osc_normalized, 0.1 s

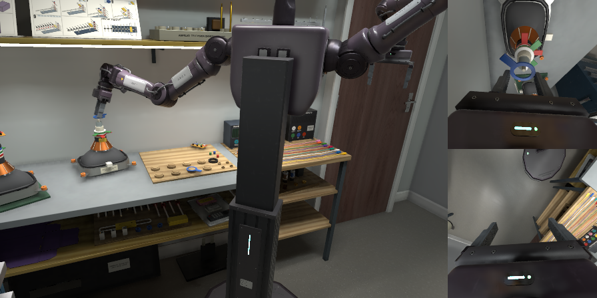R 286 -360 506, 0 0 -100, 19 98 0, 110. L 75 852 282, -28 20 -94, -58 -82 0, 52. Base. Camera -1006 -219 661, 87 34 -36, 38 -93 3

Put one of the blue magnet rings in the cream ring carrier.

[0.000, 0.000, 0.000, 0.000, 0.000, 0.000, -1.00, -0.004, 0.003, -0.058, 0.001, 0.000, 0.009, 0.23, 0.000, 0.000, 0.000]
